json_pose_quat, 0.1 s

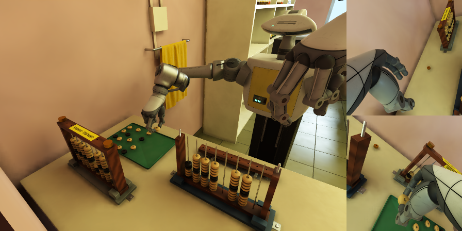R 644 -257 160, 0 0 -100, 99 16 0, 10, tips 17 32 122, 18 69 123, 7 48 70, -11 46 62. L 702 210 434, 0 0 -100, -87 50 0, 54, tips 13 -16 134, 26 -86 135, 6 -86 135, -11 -44 71. Base. Camera 1015 250 577, -59 -64 -49, -71 70 -6
{"right": {"position": [0.644, -0.257, 0.160], "rotation": [0.000, 0.647, 0.763, -0.001], "gripper": 0.010, "thumb": [0.017, 0.032, 0.122], "index": [0.018, 0.069, 0.123], "middle": [0.007, 0.048, 0.070], "ring": [-0.011, 0.046, 0.062]}, "left": {"position": [0.702, 0.210, 0.434], "rotation": [0.000, 0.501, -0.865, -0.002], "gripper": 0.054, "thumb": [0.013, -0.016, 0.134], "index": [0.026, -0.086, 0.135], "middle": [0.006, -0.086, 0.135], "ring": [-0.011, -0.044, 0.071]}, "base": [0.000, 0.000, 0.000]}

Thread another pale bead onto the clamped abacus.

{"right": {"position": [0.647, -0.216, 0.201], "rotation": [0.000, 0.646, 0.763, -0.001], "gripper": 0.000, "thumb": [0.017, 0.036, 0.122], "index": [0.018, 0.064, 0.122]}, "left": {"position": [0.702, 0.210, 0.433], "thumb": [0.012, -0.015, 0.134], "middle": [0.007, -0.086, 0.135], "ring": [-0.011, -0.044, 0.072]}}
